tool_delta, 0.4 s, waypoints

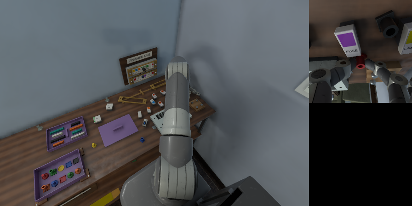R 232 813 721, 24 89 -39, 90 -5 43, 14, tips 0 -20 176, 30 118 163, 0 17 178, -30 118 163. Base. Camera 843, 0 76 65, 100 0 0

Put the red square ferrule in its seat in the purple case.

R494499487500500500487t500504499i500492506m500493498r500493505 B500500500
